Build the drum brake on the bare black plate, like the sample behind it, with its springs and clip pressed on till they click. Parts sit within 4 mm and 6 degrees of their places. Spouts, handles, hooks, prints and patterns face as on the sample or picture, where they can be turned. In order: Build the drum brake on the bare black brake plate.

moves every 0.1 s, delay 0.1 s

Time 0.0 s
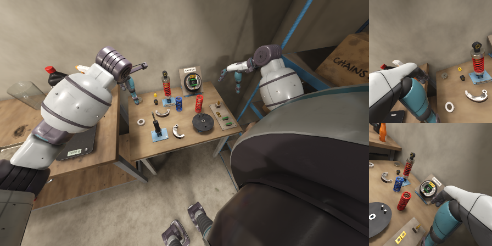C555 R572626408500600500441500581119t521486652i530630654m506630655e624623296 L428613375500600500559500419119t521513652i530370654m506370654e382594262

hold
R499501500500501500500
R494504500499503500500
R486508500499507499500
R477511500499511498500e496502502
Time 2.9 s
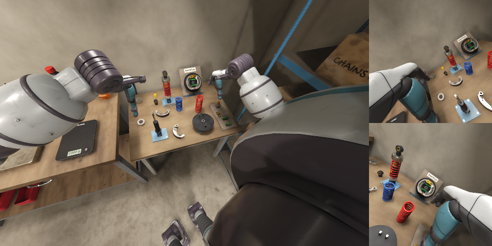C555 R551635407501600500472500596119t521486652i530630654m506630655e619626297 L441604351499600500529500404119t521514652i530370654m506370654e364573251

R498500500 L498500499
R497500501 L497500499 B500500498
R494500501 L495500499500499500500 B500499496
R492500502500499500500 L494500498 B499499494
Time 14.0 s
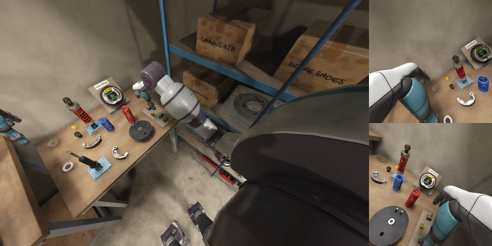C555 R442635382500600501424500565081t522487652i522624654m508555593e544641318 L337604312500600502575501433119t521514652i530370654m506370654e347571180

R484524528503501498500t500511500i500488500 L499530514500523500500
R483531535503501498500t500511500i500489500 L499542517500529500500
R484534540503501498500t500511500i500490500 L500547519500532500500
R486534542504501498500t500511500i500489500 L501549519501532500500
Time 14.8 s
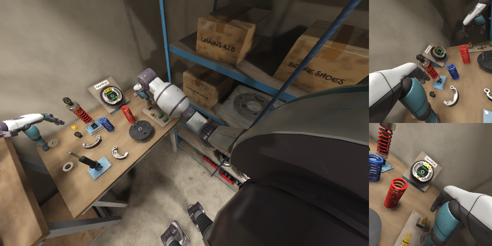C555 R431658409508599507426501567042t522512653i522596655m508555593e535636325 L338635325499600501507501400119t521514652i530370654m506370654e350581186

R496522519t500510500i500495500 L505548521500533500500e509520542
R498515510t500510500i500496500 L507548522500533500500
R500508504t500501500i500497500 L507547522500533501500
Rt501514497i503481496m500500498 L508544522500531501500
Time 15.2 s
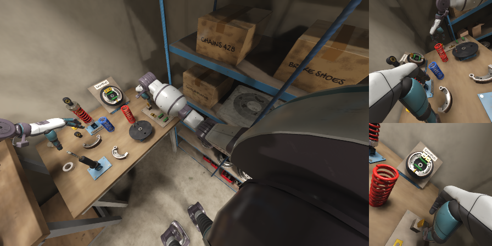C555 R430668419509599510426500568024t521526653i522587655m508554593e532634326 L341658335500600500454500411119t521514652i530370654m506370654e356592209

Rt499500500i500499500m501500500 L508539521500528501500
Rt499503501m500500501 L507532517500522501500
Rt499498501 L505524511499515501500
L502514506499509501500
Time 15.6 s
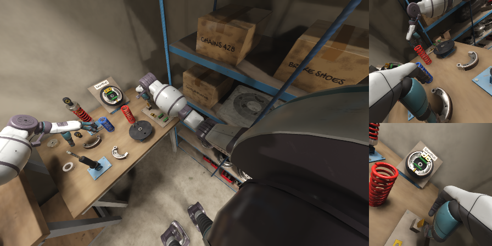C555 R430668418509599511426499568019t521529653i523583654m509554593e532634326 L344673342500600501425501433119t521514652i530370654m506370654e364597229

L501506502
hold
L499500499500500500500
hold
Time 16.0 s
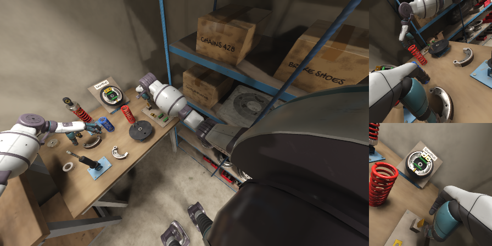C555 R430668419509599511426499568019t521530653i523585655m508554593e532634326 L344676343500600500422500438119t521514652i530370654m506370654e365597232

L500500500
R500503498
R499508494
R498512493
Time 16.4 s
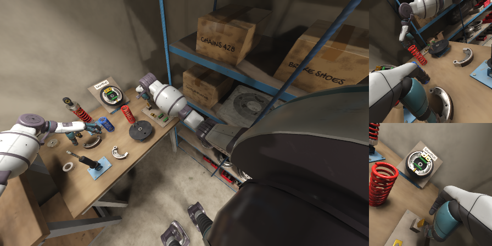C555 R430669418509599511426499568019t521530653i523585655m508554593e532635325 L344676343500600500422500438119t521514652i530370654m506370654e365597232

R499513496
R500513499
R501513501
R501511501
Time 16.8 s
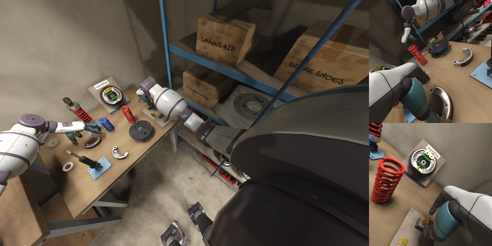C555 R429674416509599511426499568019t521530653i523585655m508554593e532636324 L344676343500600500422500438119t521514652i530370654m506370654e365597232

hold
hold
hold
Rt500503500i500498500
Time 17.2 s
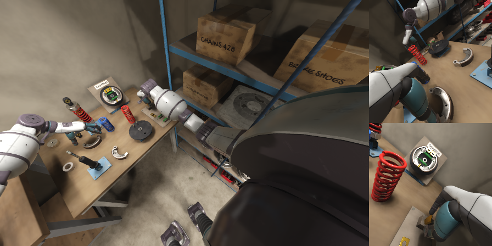C555 R429676417509599511426499568019t521530653i523585655m508554593e532636323 L344676343500600500422500438119t521514652i530370654m506370654e365597232

Rt500505500i500496500
hold
Rt500504500i500496500
Rt500503500i500496500
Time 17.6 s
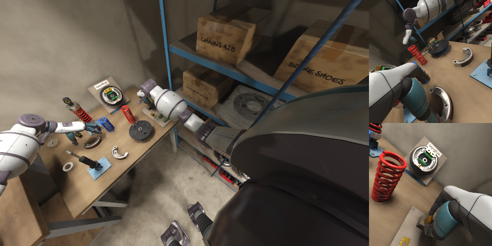C555 R429676417509599511426499568012t521535653i523581655m508554593e532636323 L344676343500600500422500438119t521514652i530370654m506370654e365597232

Rt500503500i500496500
Rt500503500i501495500
Rt500503500i501495500
Rt500503500i500501500
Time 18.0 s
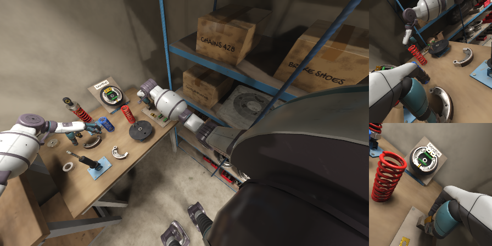C555 R429676417509599511426499568007t521538653i524577655m508554593e532636323 L344676343500600500422500438119t521514652i530370654m506370654e365597232

Rt500501500i500498500
Rt501504499i501494498m500500498
Rt501508498i502488497m500499496
R500497500t501510497i502487496 L499504500
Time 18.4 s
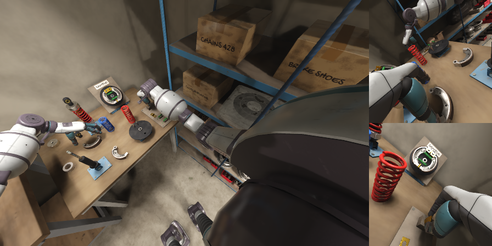C555 R429676417509599511426499568005t522539653i524575655m508554591e532636323 L344676343500600500422500438119t521514652i530370654m506370654e365597232

R500490500t501511497m500500496 L496512499
R500484500m500500496 L495517499500499500500
R500481500m500500496 L497518499
R501478496500500499500m500500496 L498516500
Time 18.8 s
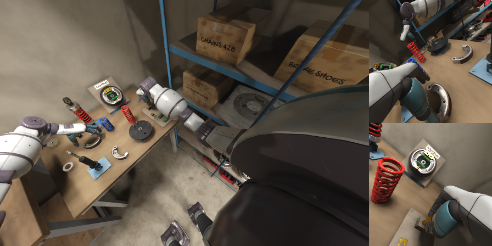C555 R429672417508599511426499568005t522539653i524575655m508554587e533636324 L343681343500600500422500437119t521514652i530370654m506370654e367598234

R501473490 L499515500e504501506
R502472478m500500496 L500511500
R503474465500501500500
R503478454m500500496
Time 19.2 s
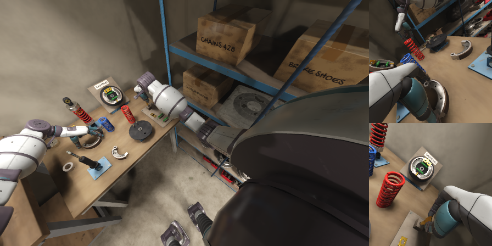C555 R430660408509599511427499568005t522540653i524575655m508554582e535637322 L343687343500600500422500437119t521514652i530370654m506370654e369599236

R503482449
R503486447499501500500m500501498
R502491447
R502494447499501499500
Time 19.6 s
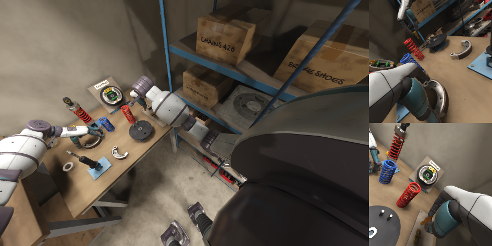C555 R431653390508599512427498569005t522540653i524575655m508555580e538642316 L343686343500600500422500437119t521514652i530370654m506370654e368599236

R502497446499501499500
R503500445 L500500500
R504504445499501499500
R505511451
